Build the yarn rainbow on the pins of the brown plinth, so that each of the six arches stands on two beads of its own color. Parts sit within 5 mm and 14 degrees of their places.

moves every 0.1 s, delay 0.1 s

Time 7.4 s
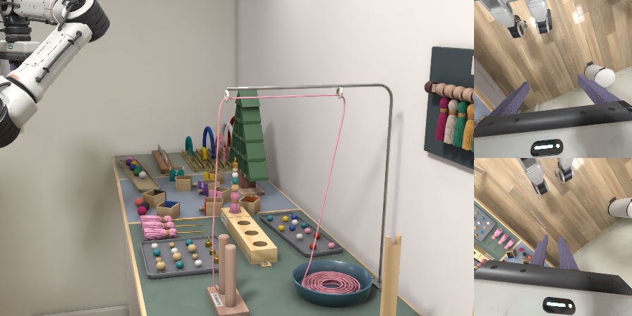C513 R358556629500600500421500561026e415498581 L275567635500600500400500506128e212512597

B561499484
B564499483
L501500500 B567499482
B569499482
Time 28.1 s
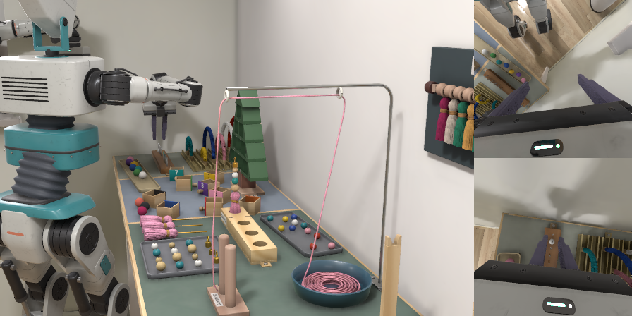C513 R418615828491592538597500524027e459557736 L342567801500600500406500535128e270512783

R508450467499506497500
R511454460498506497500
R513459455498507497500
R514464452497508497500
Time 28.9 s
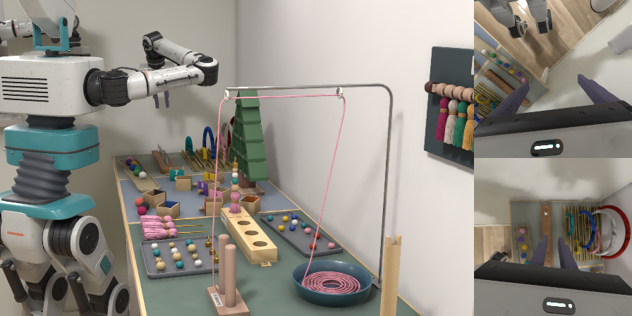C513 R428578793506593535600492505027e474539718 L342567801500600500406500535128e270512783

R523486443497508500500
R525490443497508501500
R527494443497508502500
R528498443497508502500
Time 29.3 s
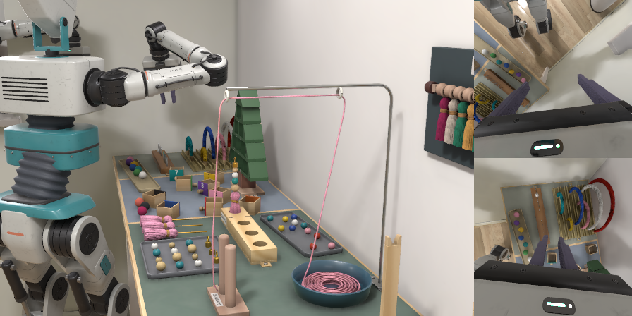C513 R439571765511594532599492491027e484538694 L342567801500600500406500535128e270512783

R529502444497507503500
R530505445497507504500
R532508446497507504500
R533510448497507504500
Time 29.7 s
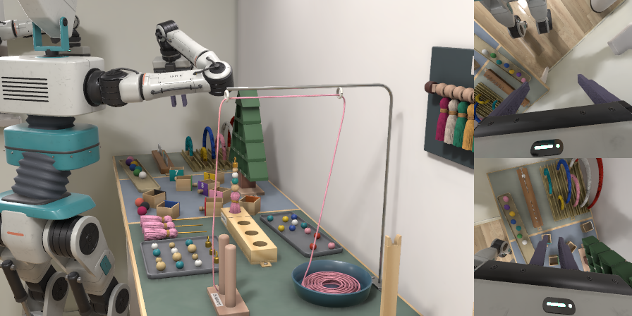C513 R451572744510595528598495481027e486542672 L342567801500600500406500535128e270512783

R534513449498507504500
R534515450498506504500e472517433 Le500500500
R534517451498506503500e468518442
R535519453499506503500e462512445
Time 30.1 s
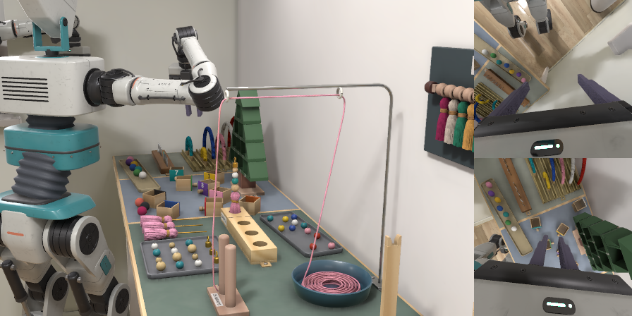C513 R465577721506597525596501472027e477549640 L342567801500600500406500535128e270512783

R536520454499506503500e460505452
R537520454499507503500
R537522455499507502500
R537523455499506501500
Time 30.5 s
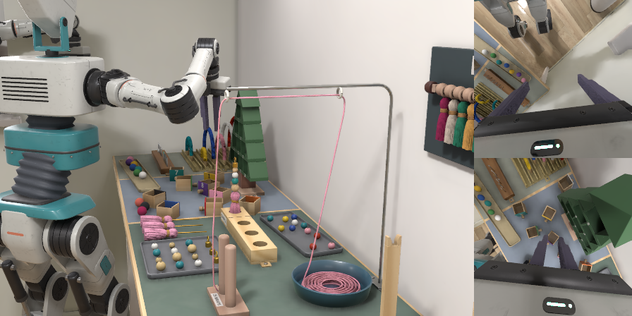C513 R481586700503597524593506463027e460553619 L342567801500600500406500535128e270512783

R536523456499506500500e477508485
R536524456499507500500e480510488
R536525456500508500500e484506491
R536525456500508499500e487505493
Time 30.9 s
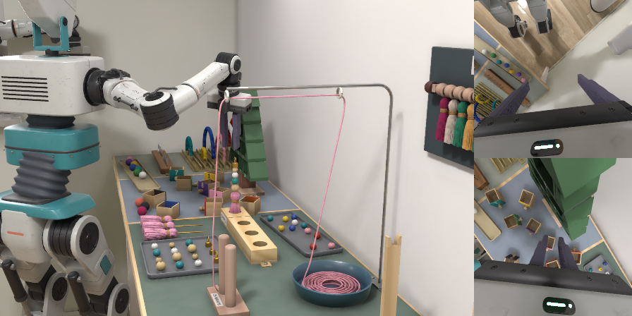C513 R499598678504597523588508453027e447556610 L342567801500600500406500535128e270512783

R536525456499508498500e490505495
R535526456499508497500e493504497
R535527456500508497500e494507498
R535527456500508496500e498507500
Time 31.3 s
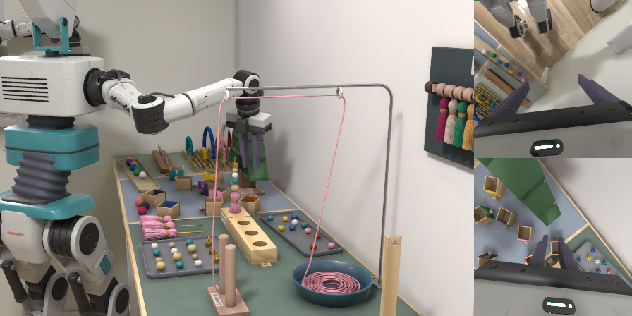C513 R512608661507597522582507444027e444558609 L342567801500600500406500535128e270512783

R533526458499508496500e501508502
R531525460499508496500
R529524463499507496500
R526522467499506496500
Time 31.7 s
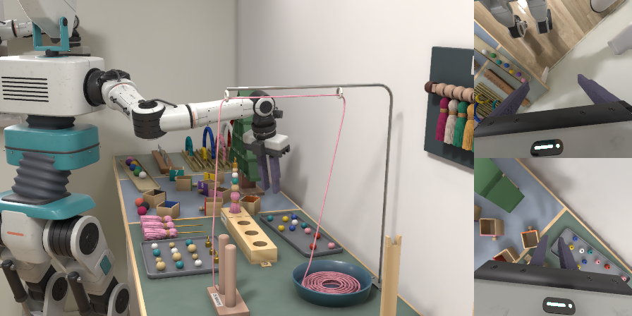C513 R526620641514597521575504434027e444561609 L342567801500600500406500535128e270512783

R519516478499505497500
R512509488500503498500
R507503495
R504501498500501499500
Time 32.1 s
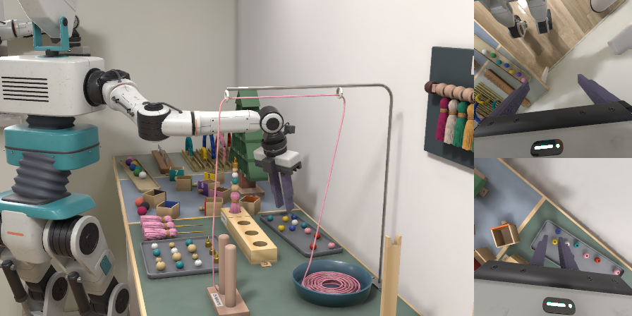C513 R534627630519596520571501429027e446563611 L342567801500600500406500535128e270512783

hold
R501500500
R500500500
hold
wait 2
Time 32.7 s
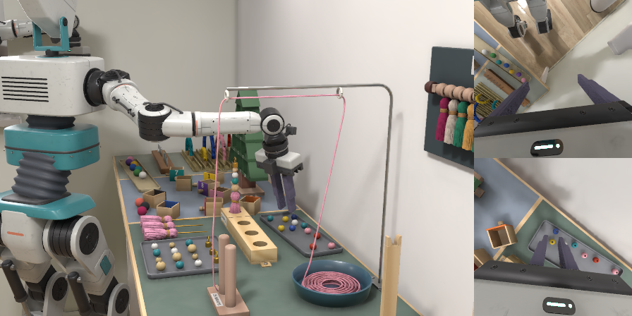C513 R535628630520596520570500429027e447563611 L342567801500600500406500535128e270512783

R500510500e501508502
R500520500
R500520500
R500514500
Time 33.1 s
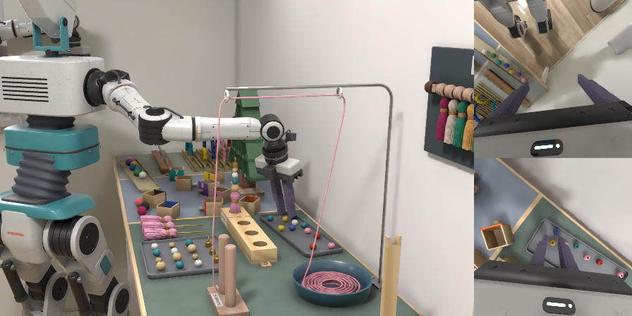C513 R535633630519596520570500429027e447566612 L342567801500600500406500535128e270512783

R500507500
hold
hold
R500499500500500500485
hold
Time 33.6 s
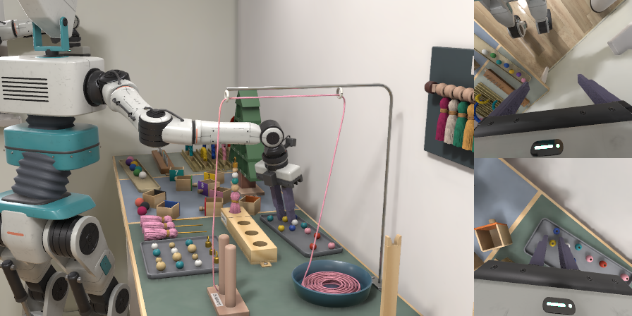C513 R535636630520596520570500429027e447567612 L342567801500600500406500535128e270512783

R500500500
hold
hold
R500500500500500500493
R500500500500500500504
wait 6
R500486500
R498470502
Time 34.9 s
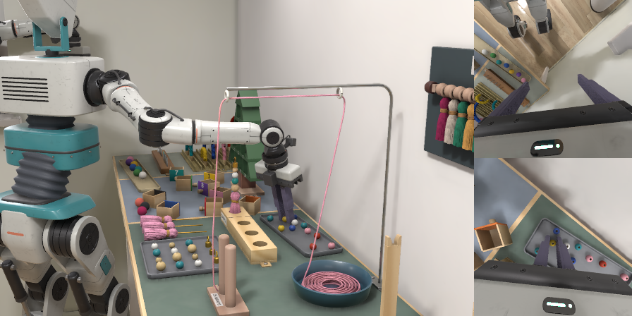C513 R535636629520596520570500429017e447567612 L342567801500600500406500535128e270512783

R493459511500498501500e496486495
R487456520501496502500e497488496
R480461530502495502500
R475467537503494502500
